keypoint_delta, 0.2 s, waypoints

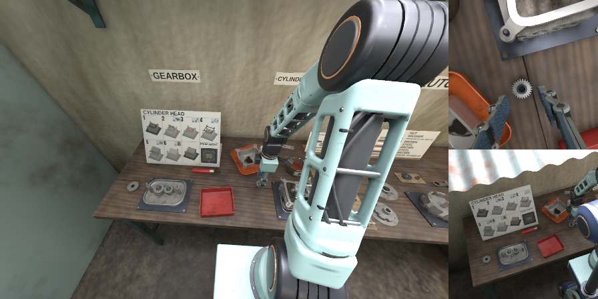R 177 624 396, -1 100 0, -7 0 -100, 52. Base. Camera 685, 0 73 69, 100 0 0

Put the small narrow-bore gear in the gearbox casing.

R504513501503500500503501500 B500500500
